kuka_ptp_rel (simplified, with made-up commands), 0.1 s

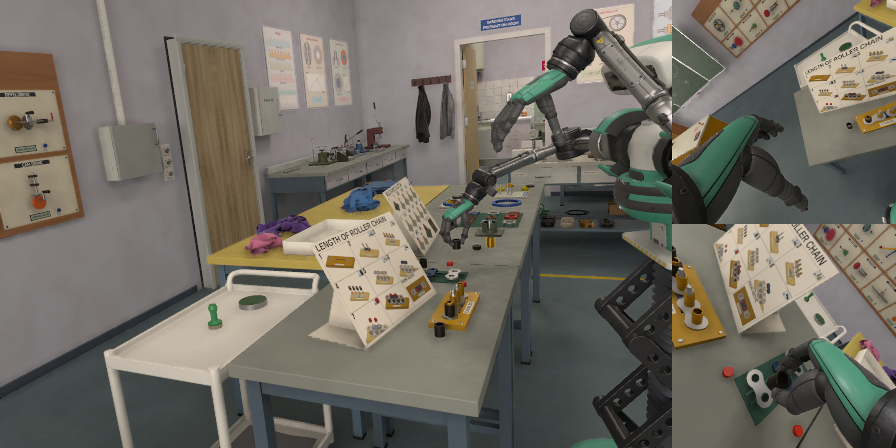R joints 87 79 -97 108 71 -40 20, 503 -323 130, 1 0 -100, 96 29 1, 20, tips 16 30 124, 24 65 125, 6 64 125, -10 43 56, -22 42 51. L joints 97 68 -41 118 87 -110 44, 386 279 487, 0 0 -100, -100 0 0, 96, tips 15 12 123, 21 -106 124, 4 -106 125, -13 -107 122, -28 -104 102. Torso joints 297. Base. Camera 582 1341 584, 18 -96 -22, -98 -17 -9

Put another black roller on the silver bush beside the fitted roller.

R: PTP_REL {A1 -0.54, A2 -3.01, A3 0.66, A4 1.30, A5 -4.73, A6 -2.93, A7 7.36}
R: GRIP(5.7)
